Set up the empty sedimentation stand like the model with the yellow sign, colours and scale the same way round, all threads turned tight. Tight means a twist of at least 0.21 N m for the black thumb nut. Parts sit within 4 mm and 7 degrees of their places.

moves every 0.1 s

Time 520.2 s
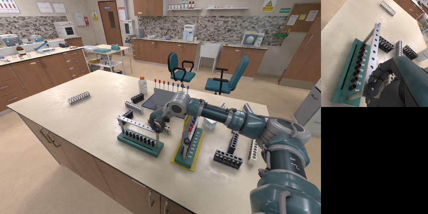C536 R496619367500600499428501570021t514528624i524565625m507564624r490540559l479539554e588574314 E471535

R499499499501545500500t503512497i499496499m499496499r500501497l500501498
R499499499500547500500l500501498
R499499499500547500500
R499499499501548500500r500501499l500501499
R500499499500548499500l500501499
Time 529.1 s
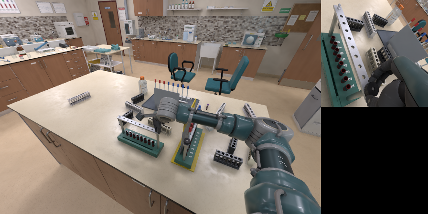C536 R496619367500600499484501599019t514530623i523564624m506562624r491540559l479540553e582577318 E471535

R499500498500551500500
R499500497500549499500
R499499497500533499500t504522492r500501499l500501499
R499499498500514499500
hold
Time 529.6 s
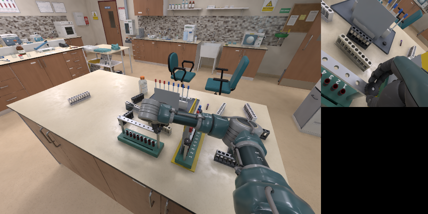C536 R496619366500600500540500592018t514530623i523564625m506563624r490541557l478541552e567582324 E471535

Rt505522493r500501499l500501499
Rt504518495i499491498m500492498
R500499498500499500500t501507498i500497499m500497499
Rt499500500i500501500m500501500r500499501l500499501
R499500498500499500500t499499500
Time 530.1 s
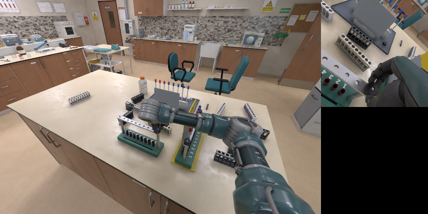C536 R496619366500600500539500592021t514529624i524566625m506564624r490541557l478542551e567582324 E471535

R499500498500499500500t499498500i499502500m500502500
R499500498500498500500t500498500i500502500m500502500
R500500498500498500500t500494500i500505500m500505500r500500501
R500499499500494500500t501492500i500508500m500510500r500499503l501498503
R500499499500488500500m500509501r500499506
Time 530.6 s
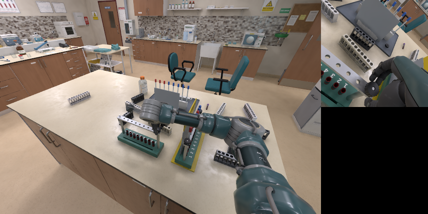C536 R496619366500600500532500595035t514522624i523573625m506572624r490540559l478540554e569582324 E471535

R500499498501475500500i500503500l501498503e523490491
R499499497501462500500l500500504
R500498498500456500500i501500500r500500502
R500498499500454500500r500500502
R500499500500454501500r500500502l500500502
